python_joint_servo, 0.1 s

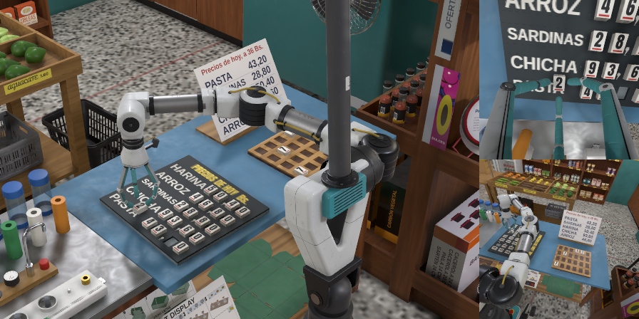R joints 101 -7 -94 47 -84 89 79, 620 186 55, 0 0 -100, -91 42 0, 42, tips 0 -28 200, 24 13 200, -24 13 199. Torso joints 255. Base. Camera -830 1106 1383, 60 -56 -57, -67 -74 1
arm.servo_j([1.768, -0.123, -1.635, 0.823, -1.470, 1.562, 1.375])
arm.gripper.move(0.042)
arm.move_thumb(0.000, -0.028, 0.200)
arm.move_index(0.024, 0.013, 0.200)
arm.move_middle(-0.024, 0.013, 0.199)
torso.move(0.255)
base.move(0.000, 0.000, 0.000)

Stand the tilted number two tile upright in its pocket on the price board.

arm.servo_j([1.765, -0.124, -1.637, 0.821, -1.470, 1.558, 1.471])
arm.gripper.move(0.041)
arm.move_thumb(0.000, -0.027, 0.200)
arm.move_index(0.023, 0.014, 0.200)
arm.move_middle(-0.023, 0.013, 0.199)
